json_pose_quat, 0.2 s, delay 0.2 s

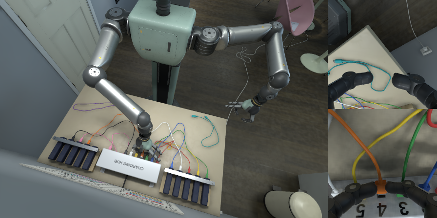R 614 56 39, 40 2 -92, -3 100 1, 10, tips 0 -16 129, 23 102 128, 0 11 131, -23 103 129. L 257 569 137, 19 -14 -97, 63 78 1, 25, tips 0 22 129, 23 -103 129, 0 -20 131, -23 -100 131. Base. Camera 764 182 966, -46 -8 -89, -26 96 5
{"right": {"position": [0.614, 0.056, 0.039], "rotation": [0.206, -0.015, 0.978, 0.007], "gripper": 0.010, "thumb": [0.000, -0.016, 0.129], "index": [0.023, 0.102, 0.128], "middle": [0.000, 0.011, 0.131], "ring": [-0.023, 0.103, 0.129]}, "left": {"position": [0.257, 0.569, 0.137], "rotation": [0.116, 0.331, 0.936, -0.036], "gripper": 0.025, "thumb": [0.000, 0.022, 0.129], "index": [0.023, -0.103, 0.129], "middle": [0.000, -0.020, 0.131], "ring": [-0.023, -0.100, 0.131]}, "base": [0.000, 0.000, 0.000]}

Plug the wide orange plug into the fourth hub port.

{"right": {"position": [0.628, 0.055, 0.040], "rotation": [0.205, -0.021, 0.979, 0.005], "gripper": 0.000, "thumb": [0.000, 0.001, 0.117], "index": [0.023, 0.103, 0.128], "middle": [0.000, -0.015, 0.110], "ring": [-0.023, 0.106, 0.126]}, "left": {"ring": [-0.023, -0.103, 0.128]}}
